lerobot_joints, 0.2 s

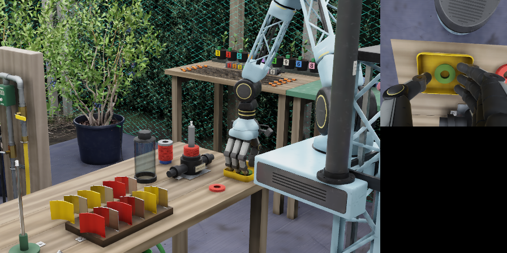R joints 36 36 25 130 -42 22 -73, 525 -119 40, 0 0 -100, -14 99 0, 60, tips 0 -41 176, 30 38 178, 0 42 179, -30 38 178. Torso joints 512. Camera -770 1302 745, 72 -64 -28, -66 -75 0
{"j1.pos": 36.1, "j2.pos": 35.9, "j3.pos": 25.1, "j4.pos": 130.5, "j5.pos": -42.4, "j6.pos": 21.8, "j7.pos": -73.2, "grip.pos": 39, "thumb_x.pos": 0.0, "thumb_y.pos": -40.7, "thumb_z.pos": 175.7, "index_x.pos": 30.3, "index_y.pos": 38.4, "index_z.pos": 178.0, "middle_x.pos": 0.0, "middle_y.pos": 42.4, "middle_z.pos": 178.6, "ring_x.pos": -30.3, "ring_y.pos": 38.4, "ring_z.pos": 178.0, "t1.pos": 512.2}

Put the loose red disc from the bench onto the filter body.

{"j1.pos": 39.0, "j2.pos": 33.9, "j3.pos": 28.5, "j4.pos": 130.5, "j5.pos": -40.2, "j6.pos": 24.5, "j7.pos": -75.3, "grip.pos": 38, "thumb_x.pos": 0.0, "thumb_y.pos": -40.8, "thumb_z.pos": 175.8, "index_x.pos": 30.3, "index_y.pos": 39.0, "index_z.pos": 178.1, "middle_x.pos": 0.0, "middle_y.pos": 40.2, "middle_z.pos": 177.6, "ring_x.pos": -30.3, "ring_y.pos": 38.2, "ring_z.pos": 178.0, "t1.pos": 512.6}
